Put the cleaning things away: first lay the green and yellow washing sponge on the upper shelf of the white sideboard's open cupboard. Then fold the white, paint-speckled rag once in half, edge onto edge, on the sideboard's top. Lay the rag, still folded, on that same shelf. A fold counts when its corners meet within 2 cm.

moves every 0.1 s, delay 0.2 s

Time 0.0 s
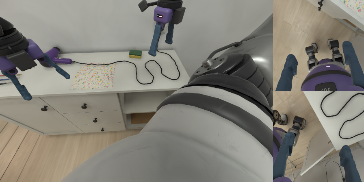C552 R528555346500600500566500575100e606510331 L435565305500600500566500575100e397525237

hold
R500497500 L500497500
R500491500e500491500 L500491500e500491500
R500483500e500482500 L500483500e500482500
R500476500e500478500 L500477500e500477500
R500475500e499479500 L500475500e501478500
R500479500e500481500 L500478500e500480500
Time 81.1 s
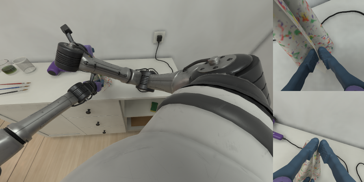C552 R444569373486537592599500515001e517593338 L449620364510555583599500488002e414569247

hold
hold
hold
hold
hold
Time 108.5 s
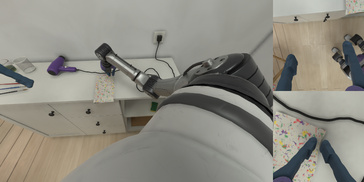C552 R459628389495595529598500517008e528600334 L402567306497599514597500524100e387526222

R499490485505499501500
R499494492
R500499497501500500500
hold
hold
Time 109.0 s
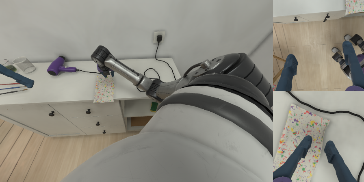C552 R458621380492591540598500520030e531604331 L402567306497599514597500524100e386526222

R495500490503504504503
R490500479507508509507
R488500473509510511500
R488500472509510512505
R487500472509510512500
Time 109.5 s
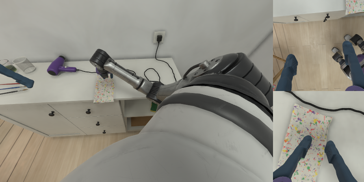C552 R456621375489589545599506514036e532606327 L402567306497599514597500524100e386526221

R488500472509510512504
R488500472510511512500
R488500471510511512503e499510477
R488500471509510512500e498508479
R488500472509510512504
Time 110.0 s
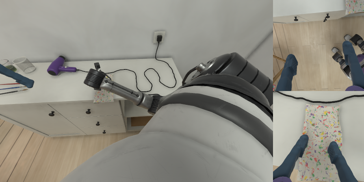C552 R450621360481575563596527497045e532614314 L402567306497599514597500524100e386526222

R488500472509510512500
R489501472509511511504
R491501475510511512500e494503484
R494502478509510512504e496500498
R497505481508510512500e497498504
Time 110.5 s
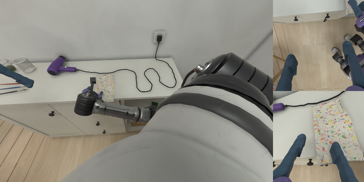C552 R443621344480558579586550485056e529618301 L402567306497599514597500524100e386526222

R500506485506510512505e497498504
R503508490501509514500e501499503
R505509494497508515505e505500504
R508511496494507516500e510502500
R510512498494507516505e514503501
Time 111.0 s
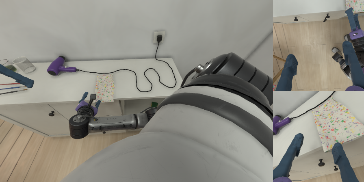C552 R442624334483544588565572476069e529617301 L402567306497599514597500524100e387526222

R512513501494507516500e516503501
R513514503494507516505
R514514504494507516500
R515514504494507516504
R514514504495506515500
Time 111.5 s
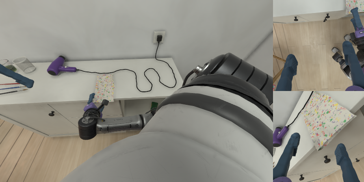C552 R448630334481548586539584462080e536619301 L402567306497599514597500524100e386526221

R512512504496506513500e517500504
R507507502497504508500e509499507
R502502501
hold
hold
